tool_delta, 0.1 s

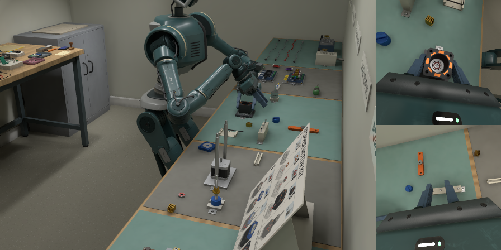R 309 568 1549, 64 75 -16, -25 0 -97, 31. L 268 675 1776, -22 74 -64, -95 0 33, 61. Base. Camera 714, 0 40 92, 100 0 0

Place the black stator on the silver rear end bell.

L500500501500500500515 B500500500
